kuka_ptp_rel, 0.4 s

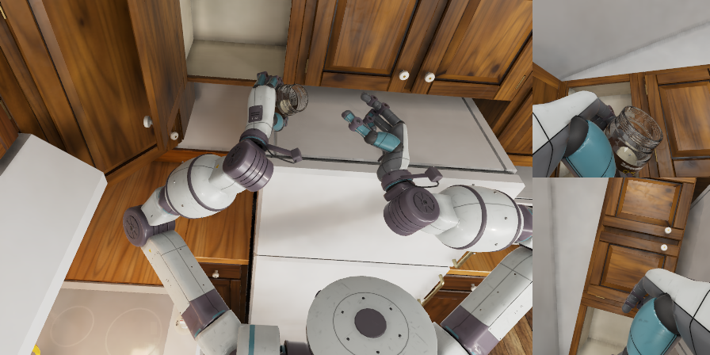R joints 150 44 -70 129 -134 78 6, 458 -2 922, 52 76 38, 84 -54 -7, 51, tips 21 9 153, 22 107 155, 8 54 93. L joints 115 42 -30 122 43 -94 70, 564 171 849, 82 -36 -45, -56 -29 -78, 67, tips 22 -15 153, 30 -101 155, 6 -104 155. Torso joints 527. Camera -206 219 1387, 68 -3 -73, 3 -100 7

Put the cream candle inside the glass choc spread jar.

R: PTP_REL {A1 -0.29, A2 -0.58, A3 3.56, A4 -3.43, A5 13.27, A6 -1.97, A7 3.88}
R: GRIP(75.6)
R: SET_thumb({thumb_x 0.0, thumb_y -13.9, thumb_z 0.1})
R: SET_index({index_x -0.1, index_y 13.5, index_z -0.4})
L: PTP_REL {A1 -12.44, A2 6.03, A3 5.91, A4 2.25, A5 1.21, A6 -0.48, A7 13.62}
L: GRIP(52.2)
L: SET_thumb({thumb_x -1.0, thumb_y 1.0, thumb_z 0.0})
L: SET_index({index_x -0.5, index_y -0.9, index_z 0.1})
L: SET_middle({middle_x -0.2, middle_y -1.1, middle_z 0.5})
